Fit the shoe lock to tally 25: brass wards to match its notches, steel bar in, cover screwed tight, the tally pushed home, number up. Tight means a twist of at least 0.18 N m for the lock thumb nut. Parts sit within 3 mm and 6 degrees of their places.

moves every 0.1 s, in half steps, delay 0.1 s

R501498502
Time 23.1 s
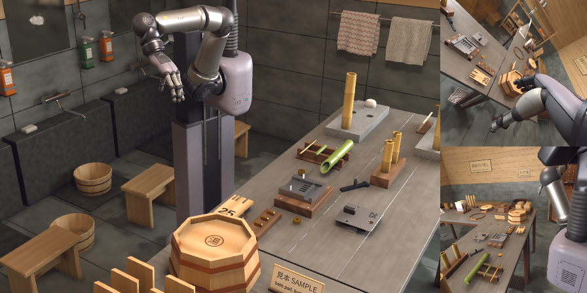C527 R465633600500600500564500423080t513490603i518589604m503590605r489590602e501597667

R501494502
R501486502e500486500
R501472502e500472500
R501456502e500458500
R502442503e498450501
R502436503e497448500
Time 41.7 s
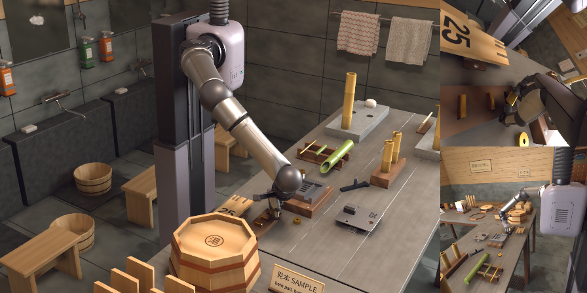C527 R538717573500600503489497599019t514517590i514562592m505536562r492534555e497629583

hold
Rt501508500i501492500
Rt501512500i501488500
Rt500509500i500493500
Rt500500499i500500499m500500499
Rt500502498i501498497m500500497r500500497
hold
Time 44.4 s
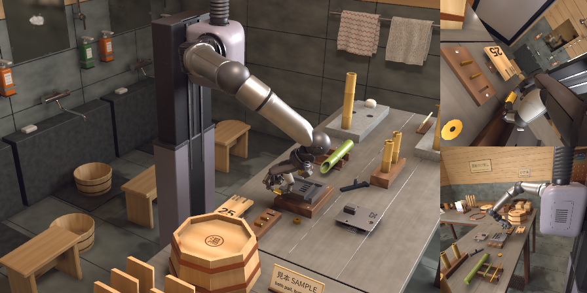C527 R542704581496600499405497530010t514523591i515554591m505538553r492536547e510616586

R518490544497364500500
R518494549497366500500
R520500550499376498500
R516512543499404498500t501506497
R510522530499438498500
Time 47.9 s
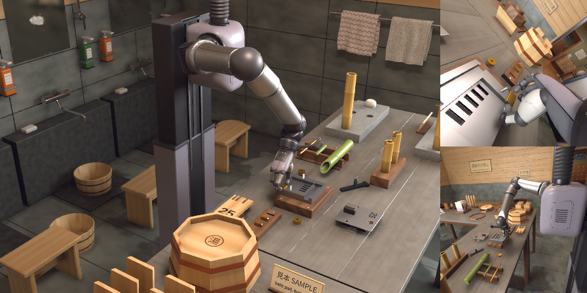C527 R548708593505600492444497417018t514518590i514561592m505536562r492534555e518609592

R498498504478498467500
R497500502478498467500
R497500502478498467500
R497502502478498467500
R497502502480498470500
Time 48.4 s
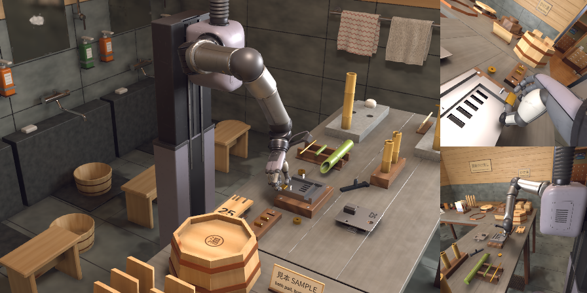C527 R548708593529593477445497417018t514518590i514561592m505536562r492534555e518609592

R500504503486498478500
R500504503
hold
hold
hold
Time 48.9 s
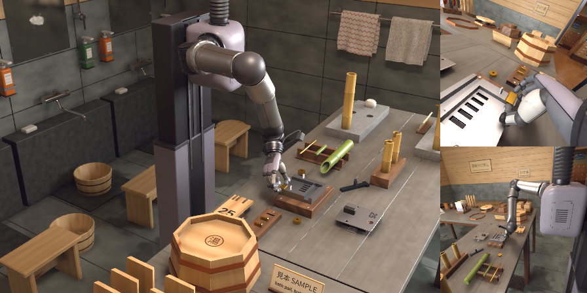C527 R548709593540587470445497417018t514518590i514561592m505536562r492534555e519612592

Rt501504500i501496500
Rt501512500i502488500
Rt500502499i500498499
Rt500498500i500499500
Rt500498499i500498498
Rt500502499i501494498m500500498r500500498
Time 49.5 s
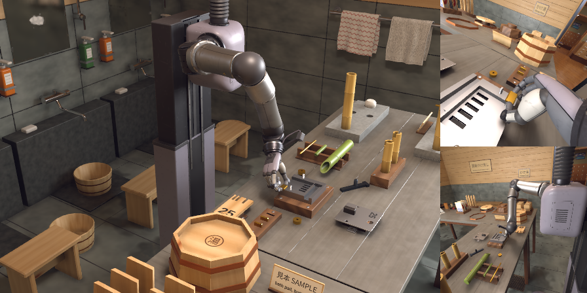C527 R548709593540587470445497417013t514521590i514557592m505536562r492534555e519612592

Rt500504499m500500497
R500496503t501505499i501495499r500500497
R500492503m500500497
R501488502m500500497r500500498
R501486502r500500498
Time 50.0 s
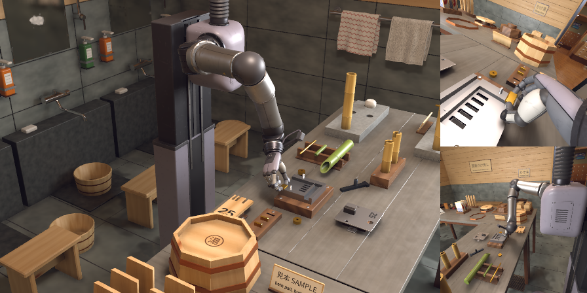C527 R548708593540587470445497417011t515522590i515554591m505536559r492534552e519612592

R500488503t500504498i501495498m500500497r500500498
hold
Rm500500497r500500498
hold
hold
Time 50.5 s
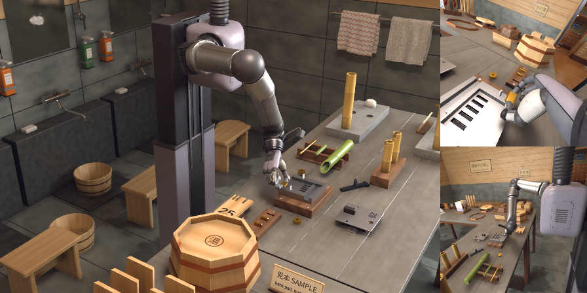C527 R548706593540587470445497417010t515523590i515555592m506536554r492534550e519611592

R501486502500502500500m500501499r500501498
R501474502504506505500
R508470504515524521500
R516474511531546539500e494486499
R525480517548572549500r500501500e507508502
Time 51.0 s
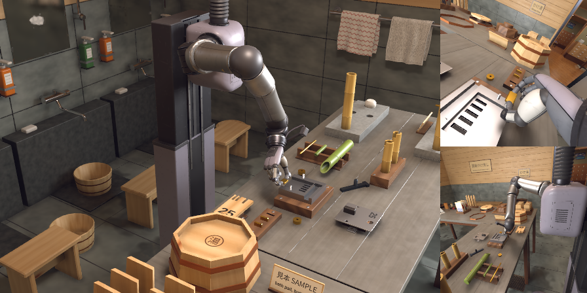C527 R548703593532590472439497421010t515523590i515555592m506537553r492535547e518608592

R528488524559592546500e514532502
R529494529554610530500e516546501
R527496533543620515500e508552497
R520500527549616509500
R515502521565606504500
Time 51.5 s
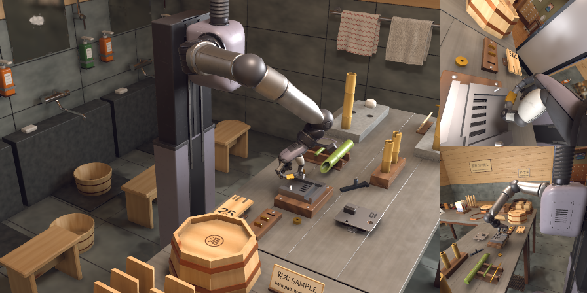C527 R553702599497600503401497490010t515523590i515555592m506537553r492535547e519616591

R511506512586594491500
R509510508601582478500
R505516506604570463500
R502520506600560456500
R501522504575542460500
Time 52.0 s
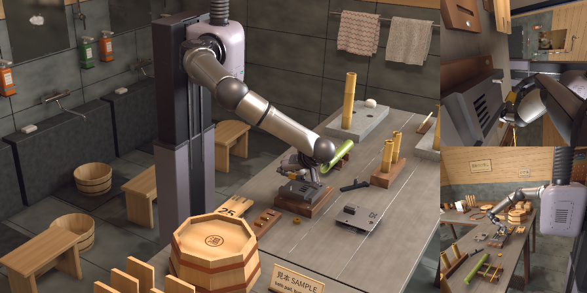C527 R556704603530573562412497547010t515523590i515555592m506537553r492535547e505632585

R500522503549526472500
R500520503525512484500
R500518503
R500516503e496522508
R500514503
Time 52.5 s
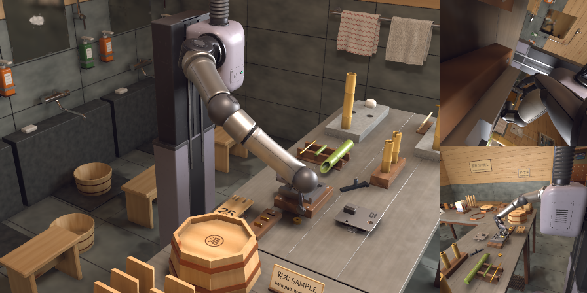C527 R557708603546553571417496556010t515523590i515555592m506537553r492535547e503641586

hold
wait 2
Rt500502499i500495498
R500500503t500501500i500498500
Rt500499500i500501500
Rt500498500i500502500
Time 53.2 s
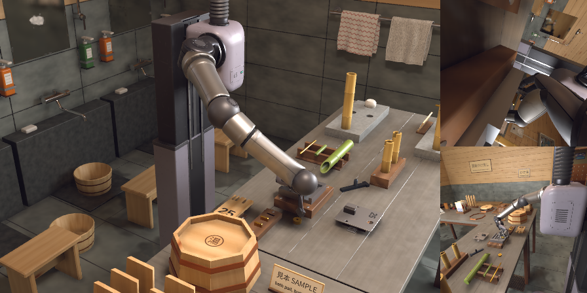C527 R556709603546553571417496556010t514523590i515555592m506537553r492535547e502643587

Rt500496501i500503500
Rt500495500i500504500
Ri500504500
Rt500498499m500499504r500499504
Rm500500505
